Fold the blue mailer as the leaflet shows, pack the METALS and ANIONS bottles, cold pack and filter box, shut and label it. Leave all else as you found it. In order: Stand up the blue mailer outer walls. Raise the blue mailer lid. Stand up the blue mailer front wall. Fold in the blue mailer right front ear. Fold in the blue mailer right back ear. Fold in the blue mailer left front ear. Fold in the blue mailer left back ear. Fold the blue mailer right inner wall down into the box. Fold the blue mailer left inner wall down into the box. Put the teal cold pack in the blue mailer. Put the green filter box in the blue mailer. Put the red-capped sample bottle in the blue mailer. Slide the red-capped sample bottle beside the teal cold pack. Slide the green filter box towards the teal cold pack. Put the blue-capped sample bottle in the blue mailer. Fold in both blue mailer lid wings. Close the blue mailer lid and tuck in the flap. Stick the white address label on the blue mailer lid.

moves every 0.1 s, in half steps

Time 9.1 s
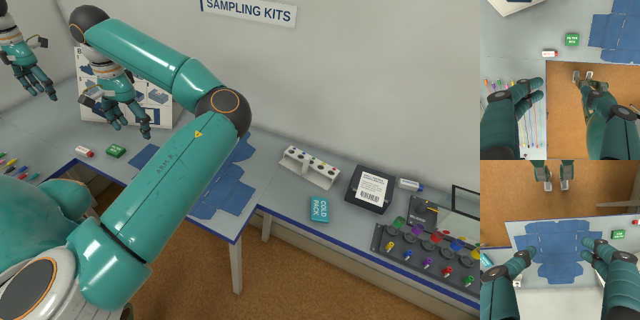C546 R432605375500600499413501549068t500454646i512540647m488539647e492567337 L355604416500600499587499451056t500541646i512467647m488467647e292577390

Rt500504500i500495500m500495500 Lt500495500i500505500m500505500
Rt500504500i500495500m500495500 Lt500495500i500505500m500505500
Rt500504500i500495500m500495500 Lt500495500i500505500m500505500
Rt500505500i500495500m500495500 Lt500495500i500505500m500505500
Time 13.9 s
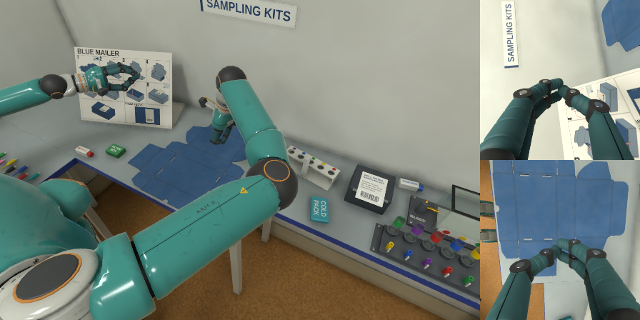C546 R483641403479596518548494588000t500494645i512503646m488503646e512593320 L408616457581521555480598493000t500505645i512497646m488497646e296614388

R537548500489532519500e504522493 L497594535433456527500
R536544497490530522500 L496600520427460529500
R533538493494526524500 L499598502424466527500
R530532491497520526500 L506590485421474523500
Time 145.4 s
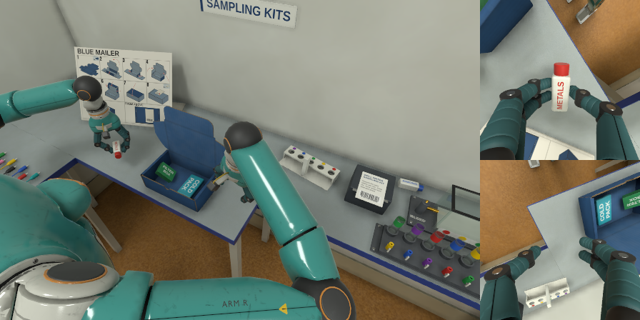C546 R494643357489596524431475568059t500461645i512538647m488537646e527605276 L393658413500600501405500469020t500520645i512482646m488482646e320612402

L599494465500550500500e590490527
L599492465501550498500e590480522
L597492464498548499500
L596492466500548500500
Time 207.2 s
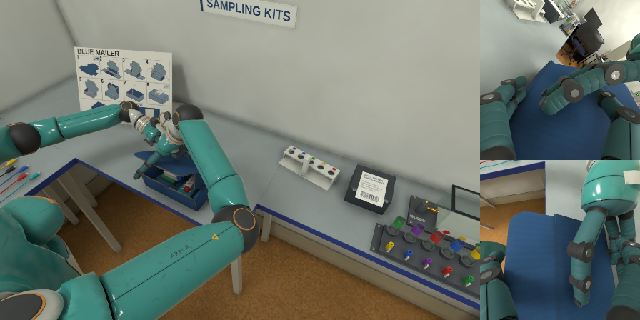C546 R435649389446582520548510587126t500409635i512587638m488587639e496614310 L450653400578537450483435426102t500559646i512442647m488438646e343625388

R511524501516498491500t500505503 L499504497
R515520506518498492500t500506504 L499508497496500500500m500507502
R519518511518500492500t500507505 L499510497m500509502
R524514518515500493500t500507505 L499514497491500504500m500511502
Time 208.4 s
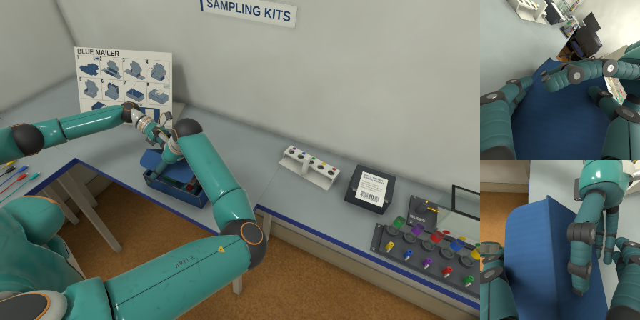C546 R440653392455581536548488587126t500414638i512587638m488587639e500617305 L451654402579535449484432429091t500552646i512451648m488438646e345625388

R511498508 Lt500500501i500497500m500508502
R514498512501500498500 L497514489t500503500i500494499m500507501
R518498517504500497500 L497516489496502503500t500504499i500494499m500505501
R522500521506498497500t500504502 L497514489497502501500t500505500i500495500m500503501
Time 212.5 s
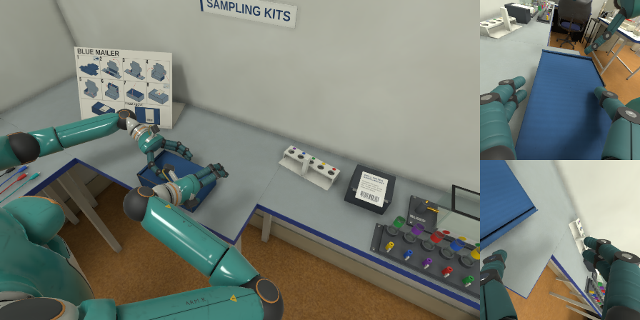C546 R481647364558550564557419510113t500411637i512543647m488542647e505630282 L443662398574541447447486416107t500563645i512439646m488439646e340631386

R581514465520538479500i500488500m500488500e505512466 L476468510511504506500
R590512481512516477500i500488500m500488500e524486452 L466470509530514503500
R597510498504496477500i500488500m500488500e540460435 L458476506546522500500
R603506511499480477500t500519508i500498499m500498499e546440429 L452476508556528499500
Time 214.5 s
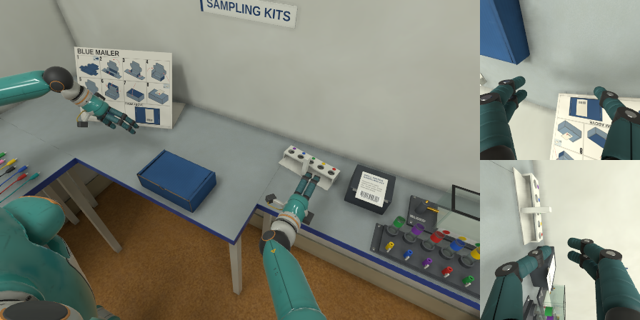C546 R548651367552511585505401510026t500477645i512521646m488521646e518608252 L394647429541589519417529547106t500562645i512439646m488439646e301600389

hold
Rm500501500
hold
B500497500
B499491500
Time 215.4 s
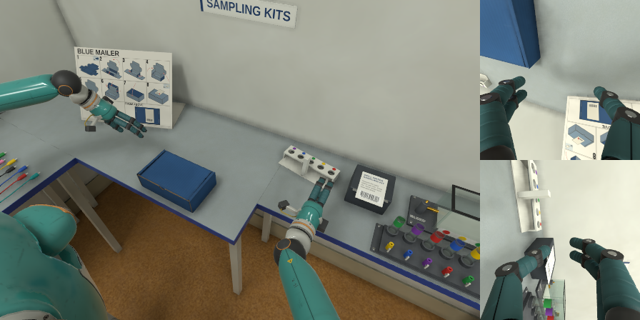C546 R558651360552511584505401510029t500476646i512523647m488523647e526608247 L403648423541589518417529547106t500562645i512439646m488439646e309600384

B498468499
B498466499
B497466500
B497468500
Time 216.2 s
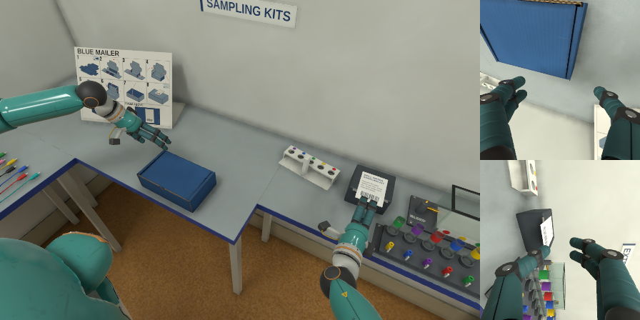C546 R580651345553511584505401510029t500476646i512523647m488523647e548608232 L426648408541589518417529548106t500562645i512439646m488439646e332600370

B499491500
hold
hold
hold
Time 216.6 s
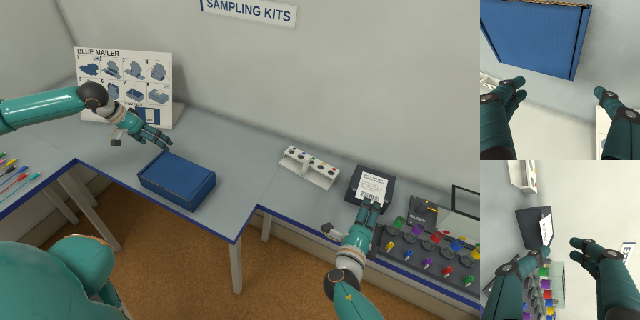C546 R581651345553511584505401510029t500476646i512523647m488523647e550608230 L427648408541589518417529548106t500562645i512439646m488439646e334600369

L500500500
hold
hold
hold
Rt500501500i500499500m500499500 Lt500499500i500502500m500501500
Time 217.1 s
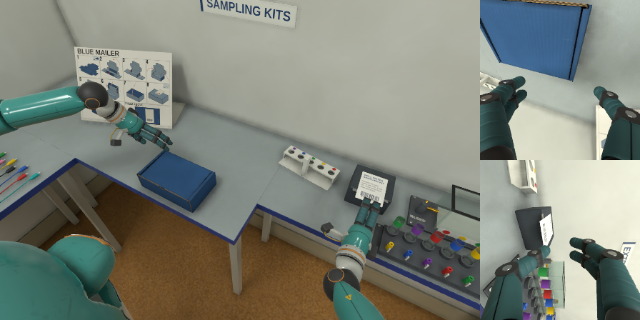C546 R581651345553511584505401510029t500476646i512523647m488523647e550608230 L427648408541589518417529548106t500562645i512439646m488439646e334600369

R504506505t500503499i500497499m500497499 Lt500490500i500510500m500510500
R508514511503500499500t500510497i500492498m500492498 Lt500488500i500513500m500513500
R511522517506502497500t500503499i500497499m500497499 Lt500490500i500513500m500512500
R514530524507502495500t500509497i500493498m500493498 Lt500494500i500513500m500512500
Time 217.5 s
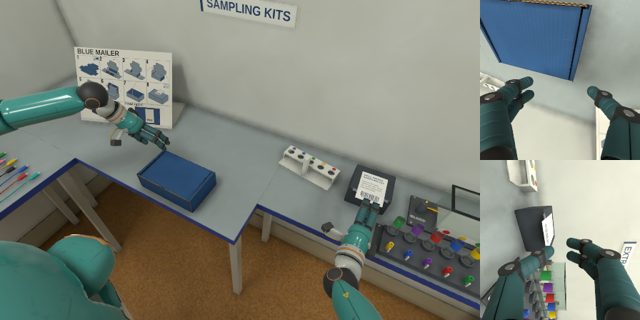C546 R583654348554507584503400507018t500482644i512518646m488518645e549612233 L427648408541589518417529548081t500551645i512453646m488452646e334600369

R518532526507502495500t500500501i500500501m500500501 Lt500496500i500513500m500512500
R518532526508504498500t500505499i500496499m500496499 Lt500495500i500512500m500512500
R516530525506504497500t500495502i500503501m500504501 Lt500492500i500512500m500512500
R515526527505502498500t500495502i500503501m500503501 Lt500491500i500511500m500512500
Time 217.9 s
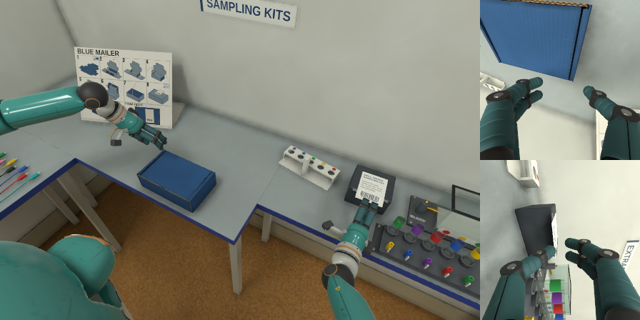C546 R586660353555502583501400502013t500485644i512516645m488516645e546622240 L427648408541589518417529548063t500545645i512466646m488465646e334600369

R517518527503500499500 Lt500491500i500505500m500505500
R516510525 Lt500488500i500504500m500505500
R513504518 Lt500488500
R508502511 Lt500495499i500505499m500506499
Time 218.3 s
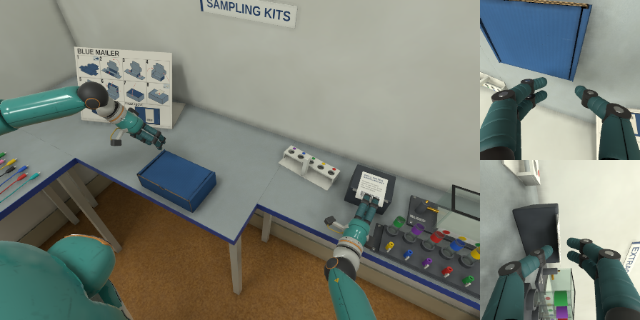C546 R590663358555500583500400500021t500480645i512519646m488519646e544625246 L427647408541589518417529548041t500531645i512473646m488473646e334600369

R503500506 Lt500498500i500501500m500501500
Lt500495499i500503499m500503499
Lt500487497i500508498m500508498
Lt500499500i500501500m500501500
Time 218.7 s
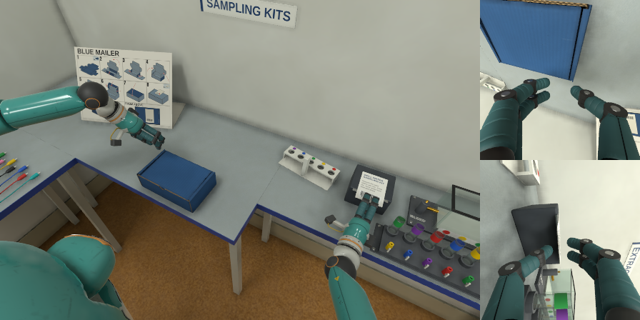C546 R590663359555500583500400500021t500480645i512519646m488519646e543625247 L427648408541589518417529548027t500523644i512478645m488479645e334600369

Rt500504500i500496500m500496500 Li500497501m500496501
Rt500505500i500495500 Lt500505502
Rt500505500m500495500
Rt500505500i500495500m500495500
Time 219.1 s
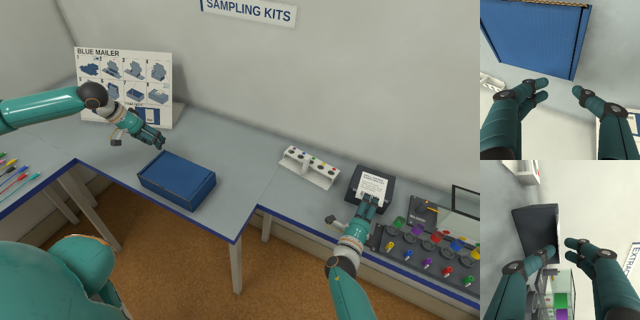C546 R590663359555501583500400500013t500484646i512515646m488515646e543625247 L427648408541589518417529548036t500528645i512474646m488474646e334600369

Rt500505500i500495500m500495500
Rt500505500i500495500m500495500
Rt500505500i500495500m500495500
Rt500505500i500495500m500495500
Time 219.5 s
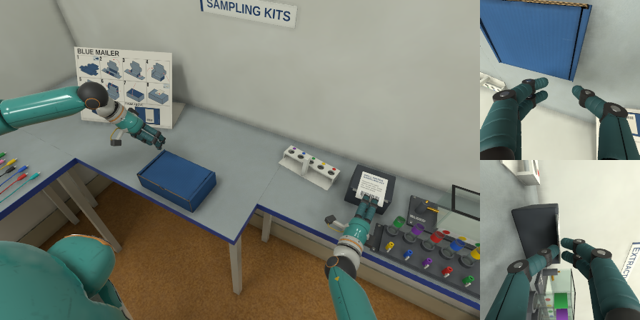C546 R590663359555501583500400501000t500491646i512509647m488509647e543625247 L427648408541589518417529548037t500528645i512474646m488473646e334600369

Rt500505500i500495500m500495500
R500496500t500503499i500498499m500498499
R500492500t500507496i500494497m500494497e504490500
R499484497t500512493i500491495m500491495e508484498
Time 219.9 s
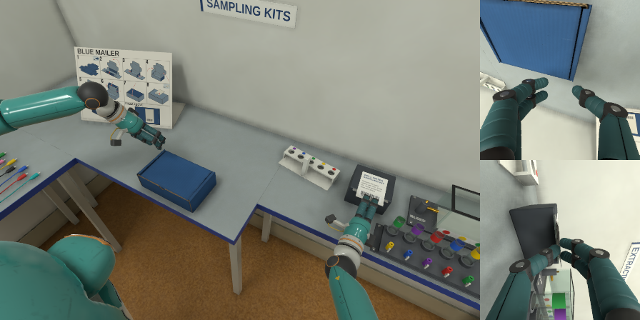C546 R590662359555501583500400500000t500492646i512507647m488507647e544624247 L427647408541589518417529548037t500528645i512474646m488473646e334600369

R497474496
R495458493t500513494i500491496m500491496
R493446492497500501500
R481446497496500503500
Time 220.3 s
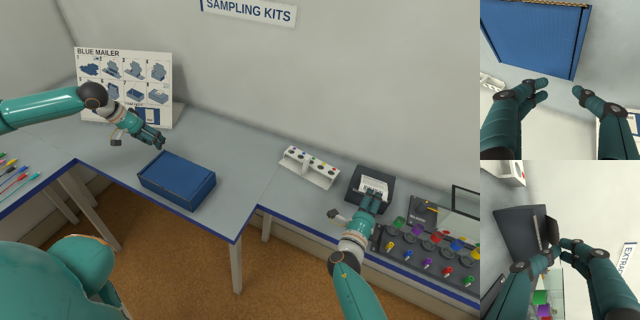C546 R589652357555502583501400502000t500494645i512506646m488507646e547619243 L427647408541589518417529548037t500528645i512474646m488473646e334600369

R462456499496500503500t500511494
R434474505496500503500e509476496
R411488508496500503500e503490506
R399496509e498506512
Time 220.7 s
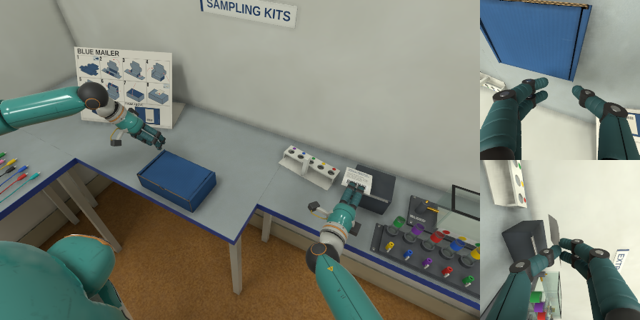C546 R576647358555505583503400505000t500494645i512506646m488506646e549614241 L427648408541589518417529548037t500528645i512474646m488473646e334600369

R397496510497500501500e495514518
R397498510e492520523
R397498510497502501500e486524529
R398498511e483528534
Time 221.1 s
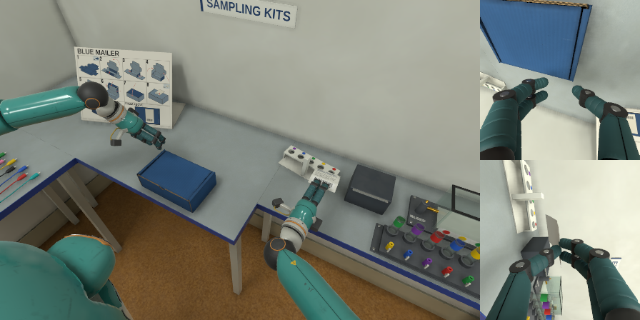C546 R553647360556508583504400507000t500494645i512506646m488506646e547618246 L427647408541589518417529548037t500528645i512474646m488473646e334600369

R398496511497500501500
R397500510496500503500
R397496510e471536548
R399498509497500501500e467536552
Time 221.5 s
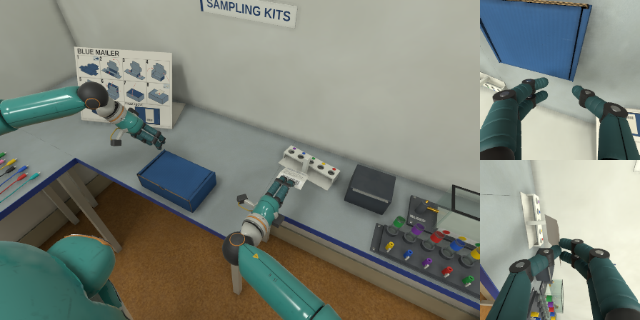C546 R527646362556510582505400509000t500494645i512506646m488506646e541625256 L427648408541589518417529548037t500528645i512474646m488473646e334600369

R397498510496500503500e460538556
R398498511e453538556
R397496510497500501500e447536560
R397498510497500501500e440534560
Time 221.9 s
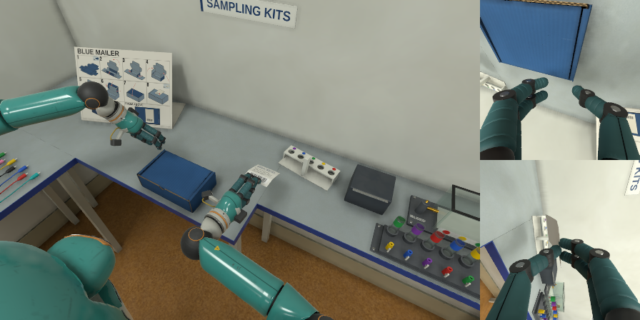C546 R504646364556513582506401511000t500494645i512506646m488506646e531634268 L427647408541589518417529548037t500528645i512474646m488473646e334600369

R399498509497502501500e436532558
R399496509497502501500e430528557
R397500510496500503500e426526555
R398498511e423520553
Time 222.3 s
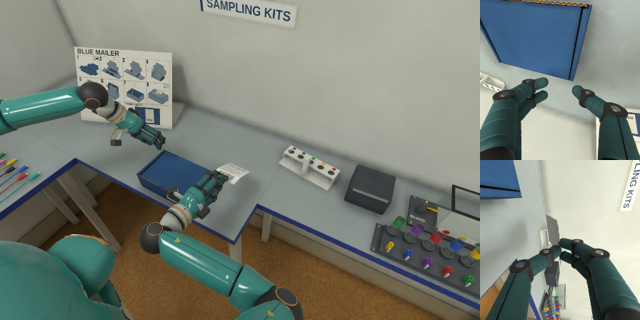C546 R481645366556515581507401513000t500494645i512506646m488506646e516640281 L427648408541589518417529548037t500528645i512474646m488473646e334600369

R398498511497500501500e412528541
R398498511497500501500e396544518
R403502511496500503500e387552502
R414504519496500503500e396536502
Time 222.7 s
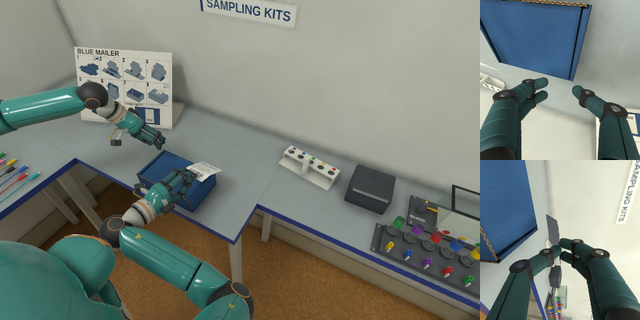C546 R459645369556518581508402516000t500494645i512506646m488506646e494649287 L427648408541589518417529548037t500528645i512474646m488473646e334600369

R425506529
R435508535497500501500
R441512536496500503500
R456508531
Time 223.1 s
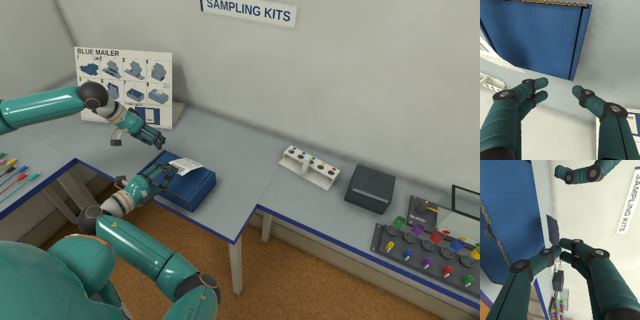C546 R446647377557520580510402518000t500494645i512506646m488506646e477649291 L427648408541589518417529548037t500528645i512474646m488473646e334600369

R472506519499498502500
R486504508499498502500
hold
hold
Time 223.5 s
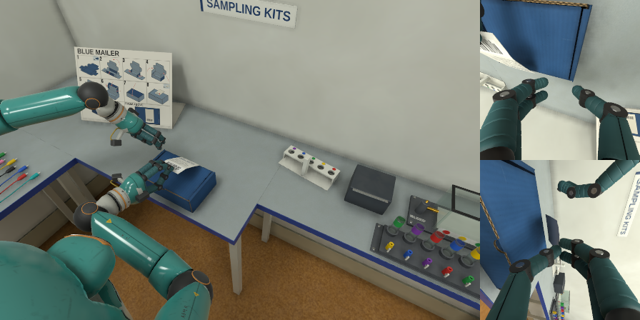C546 R443648378556521580510402518000t500494645i512506646m488506646e473648292 L427648408541589518417529548037t500528645i512474646m488473646e334600369

R500506500497500501500 L506502494497500505500
R502514501496500503500 L514502487495502513500
R502522501493498505500 L525504479491504525500
R500528500487498507500 L533506473487504532500
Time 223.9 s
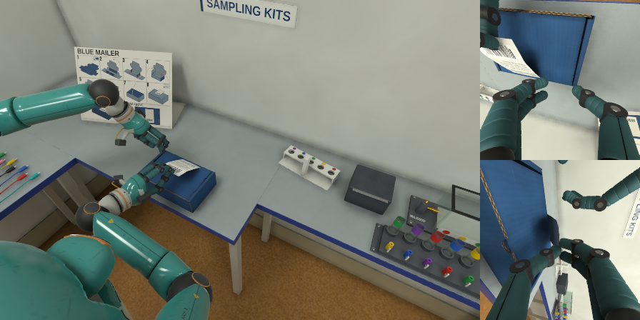C546 R443651379555524580512403521000t500494645i512506646m488506646e472648291 L429648405532594514415522548037t500528645i512474646m488473646e341600372

R498526499485500507500e498502499 L538506468487504536500
R497522496484500509500e497500501 L536508467486504538500
R497520496480500512500 L532506470489504533500
R499516497479500514500 L526504478491504525500
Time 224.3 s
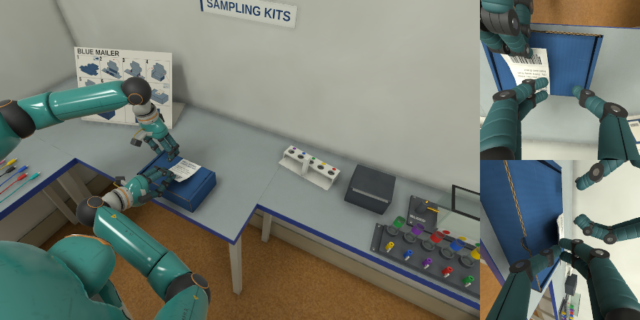C546 R443657378552541575520409536000t500494645i512506646m488506646e471649291 L437650397504600504413502550037t500528645i512474646m488473646e361599376

R500514500473500515500 L517506486493502517500
R500512500471500516500 L512508491497500510500
R499508502476500514500 L515514490500500509500
R502504501484500509500 L518520487499500511500
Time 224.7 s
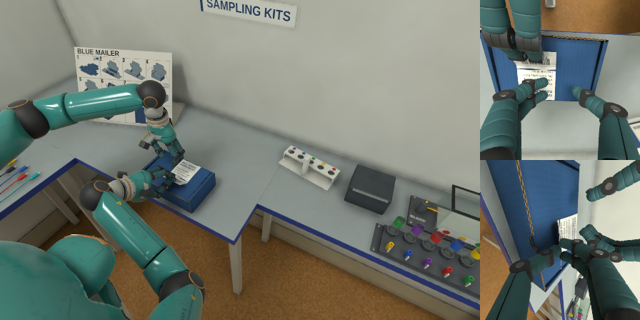C546 R442659378547559566529420552000t500494645i512506646m488506646e468648292 L440652395495600501414495550037t500528645i512474646m488473646e370599377

R502502501491500504500 L516518488499500511500
L510512494501498507500
L504506497
L501502498499500502500
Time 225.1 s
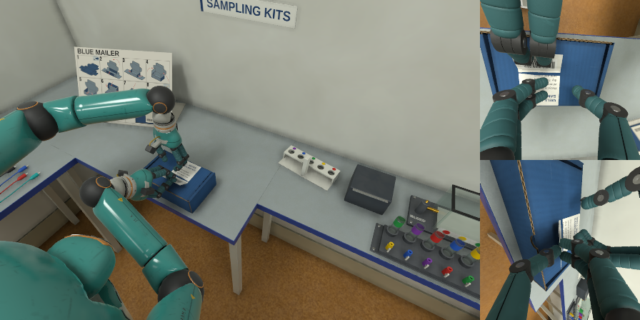C546 R442659378546561564530421554000t500494645i512506646m488506646e468647293 L442654393490600501414491549037t500528645i512474646m488473646e375600376

hold
L502500501
hold
hold
R498500499 L501502498
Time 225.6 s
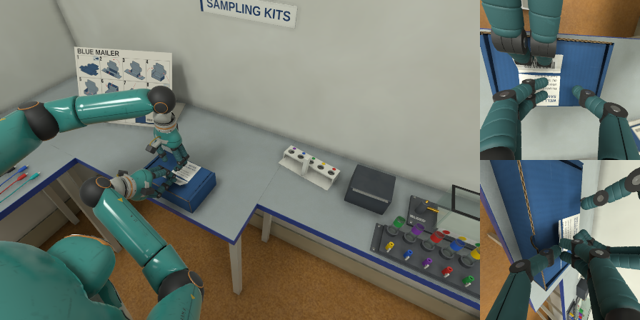C546 R442659378546561564530421554000t500494645i512506646m488506646e468647293 L442655393490600500414491550037t500528645i512474646m488473646e375600376

R497500496 L504506497502500501500
R497500496 L506510497501500503500
R497500496 L508512493500500504500
L506516494500500504500
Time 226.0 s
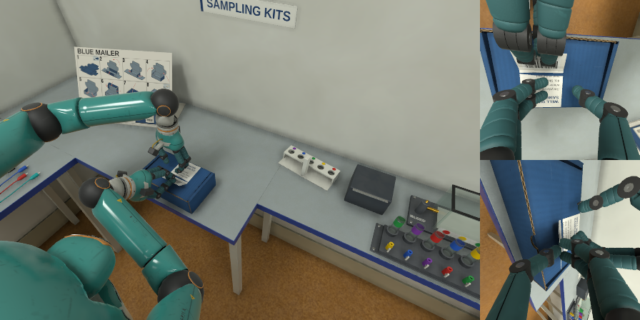C546 R442660377546561564530421554000t500494645i512506646m488506646e468648292 L443656393488599501414489550037t500528645i512474646m488473646e377601376

L504518497501500503500
L501520498
L500518500
L500514500
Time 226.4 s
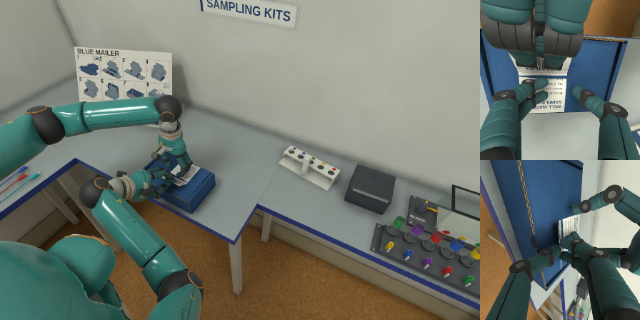C546 R442660377546561564530421554000t500494645i512506646m488506646e468647292 L444660392487599501414488550036t500527645i512474646m488474646e379602375

L497514501m500499501
L496514503
Lm500497502
Li500499501m500497503
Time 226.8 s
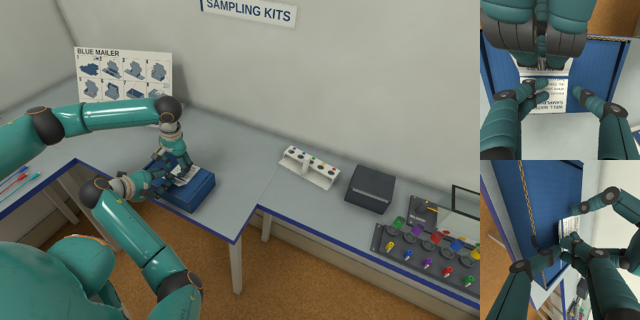C546 R442660377546561564530421554000t500494645i512506646m488506646e468647292 L444660392488599501414489550035t500528645i512474646m488476645e378603375

Lm500496503
Rt500508496i500493497m500493497 Li500498501
Rt500503499i500498499m500498499 L496514503m500495503
R500498500t500499500i500501500m500501500 L496516503m500494503
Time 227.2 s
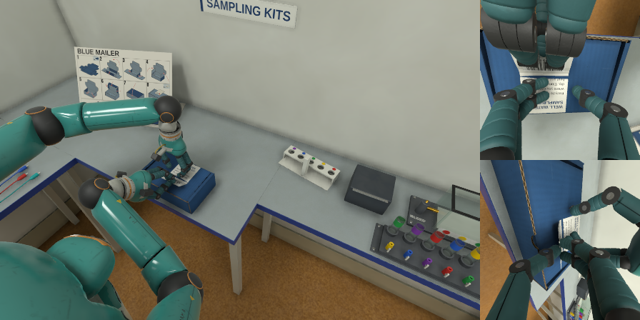C546 R442660377546561564530421554000t500493645i512507646m488507646e468648292 L444660392489599501414489550035t500528645i512474646m488476645e378603375

Rt500498500i500502500m500502500 L496518503m500494504
R498496499t500497500i500503500m500504500 Li500497501m500493504
R497494496t500496499i500505500m500505500 Lm500492504
R497492494t500493499i500506500m500506500 L494520503m500491504
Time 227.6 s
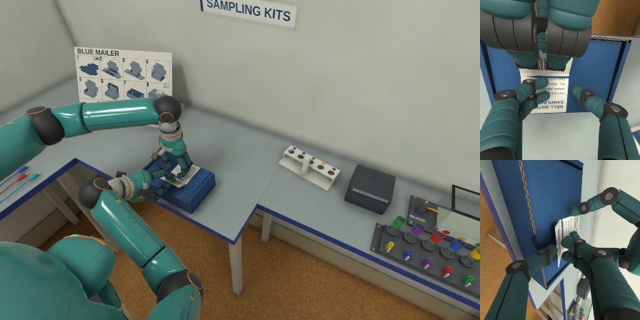C546 R442659376546561564530421554007t500486646i512511646m488511646e468648292 L444660392489599501414490550035t500528645i512474647m488477645e378603375

R497492494t500494499i500505501 Lm500490504
R495492493m500504501 Lm500489504
Ri500502500 Li500497500
Li500497500m500488504
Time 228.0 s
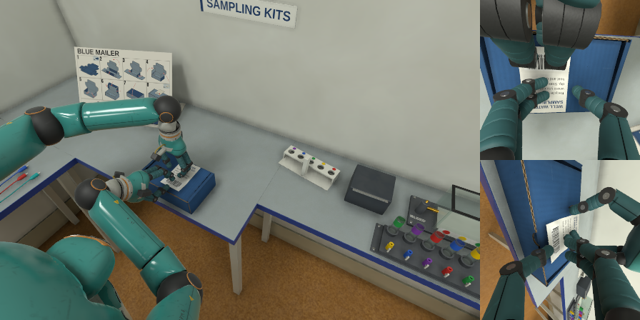C546 R441658375546561564530421554016t500482645i512514647m488515647e467648292 L444660392489599502414490550035t500528645i512474647m488476646e378603375

Rt500501500 Li500497500m500488504
Rt500502500 Lm500487504
hold
Lm500486504
R502500505
Li500500501m500486504
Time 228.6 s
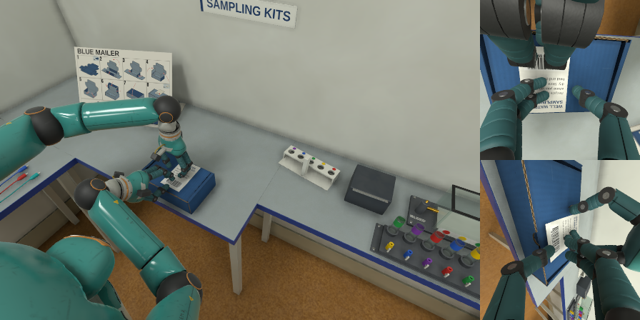C546 R441658375546561564530421554014t500484645i512515646m488515647e467648292 L444660392489599502414490550037t500528645i512472647m488476646e378603375

R502500505 Lm500485505
hold
Li500501500m500484504
hold
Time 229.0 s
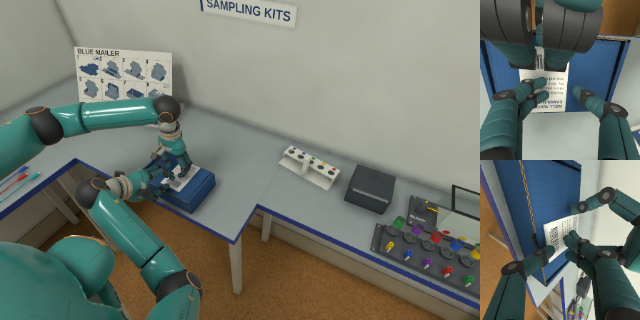C546 R441658376546561564530421554014t500484645i512515646m488515647e467647292 L444660392489599502414490550037t500528645i512472647m488475646e378603376

Re517488514 Lm500483504
R501500503e538470530 Li500501500
R501500503e547458539
Re545450543 Lm500483504
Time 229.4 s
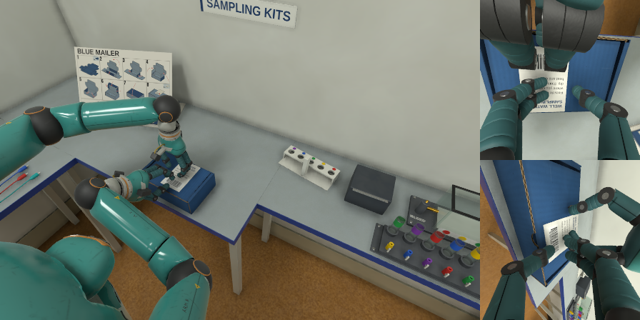C546 R441658376546561564530421553014t500484645i512515646m488515647e474642298 L444660392489599502414490550036t500528645i512473647m488475647e378603375

R501500503499500502500e541446541 L497522501m500482504
Re535442540 Lm500482503
R501500503e529438539
Re524434536 Lm500481503
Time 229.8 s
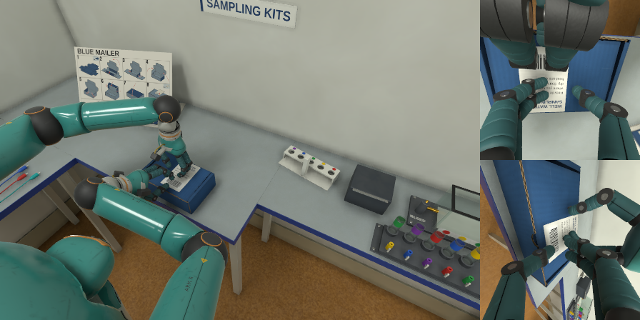C546 R441658376546561564530421553014t500484645i512515646m488515647e481629307 L444660392489599502414490550036t500528645i512473647m488475646e378603376

R498500504e517430535
Re512428532
R501502503499498502500e507428529 Lm500481504
R501500503e502424526
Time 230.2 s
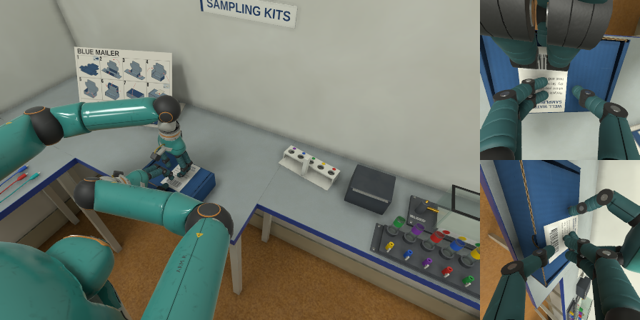C546 R441658376546561565530421553014t500484645i512515646m488515647e484613314 L444660392489599502414490550037t500528645i512473647m488474646e378603375

Re494422524
Re486422522 Lm500480504
R499502502e479422518
Re472422514
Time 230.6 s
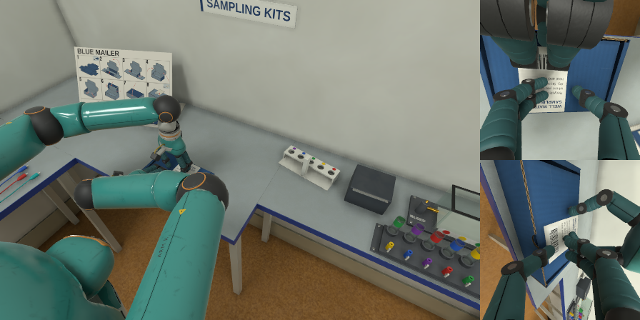C546 R441658376546561565530421553014t500484645i512515646m488515647e481596318 L444660392489599502414490550037t500528645i512473647m488474646e378603376

Re465422510
R498500499e470440504 L498518499
R497496494e483470502 L497510501m500479504
R493492487 L499498502503500504500
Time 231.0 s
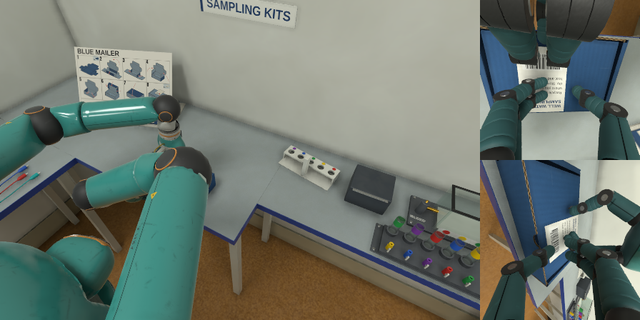C546 R441658375546561565530421553014t500484645i512515646m488515647e476584320 L444660392489599502414489550037t500528645i512473647m488473647e378603376

R489490478498502499500 L505486503507502499500
R498482467499504502500 L508482507518504492500m500486501
R516478459500502504500 L510486515532504483500m500505499
R542472452501502507500e555470491 L509496516533506482500m500515497
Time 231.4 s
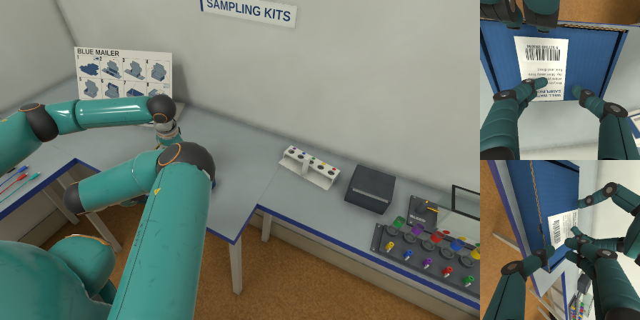C546 R440654369546562564532422553014t500484645i512515646m488515647e478581320 L445656394493599513414488550046t500528645i512473647m488455650e374601376

R566470447500504509500e577462485 L508506514529506484500m500516497
R579468443499506511500e588462477 L506516510520504488500m500511498
R582468442499506511500e592466470 L504526505
R568472451500504509500e578472470 L502524501
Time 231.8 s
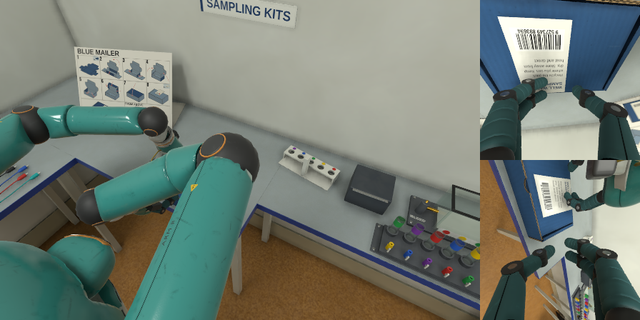C546 R457646356543565562540424552014t500484645i512515646m488515647e497572315 L447659397505595531415488551038t500528645i512473647m488472647e370603376

R550480463499504506500e557480474 L500518500500500500500
R529490480 L497512501
R512498495 L495502502
L491492495498500504500i500497501
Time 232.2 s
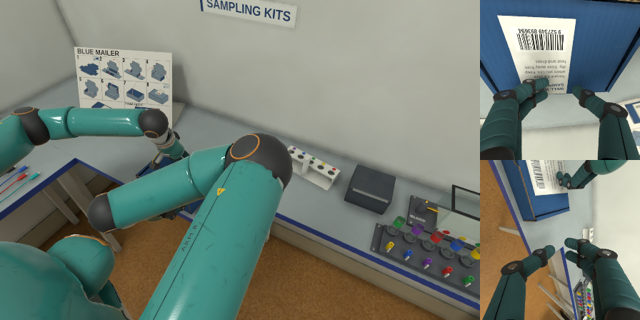C546 R464643350542567561543426551014t500484645i512515646m488515647e506569311 L447659397505595531415488551037t500528645i512475646m488473647e369603376

L490482485494498506500
L485480473486498508500
L477490458480498512500i500501500
L471500452479498514500i500501500
